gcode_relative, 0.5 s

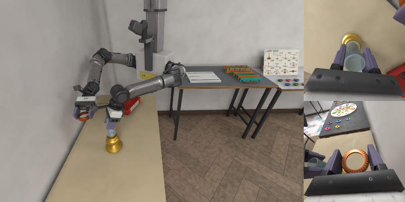R 798 42 221, 81 52 -29, 54 -84 -1, 59. L 743 153 171, 34 -24 -91, -58 -82 0, 38. Camera 1109 610 679, -72 -41 -56, -50 87 0

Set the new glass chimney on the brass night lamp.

T1 G91 G1 X0.0 Y-0.1 Z0.0 A0.0 B0.0 C0.0 S45.8
T2 G91 G1 X-3.7 Y2.0 Z-11.4 A-0.9 B-1.0 C0.0 S32.3
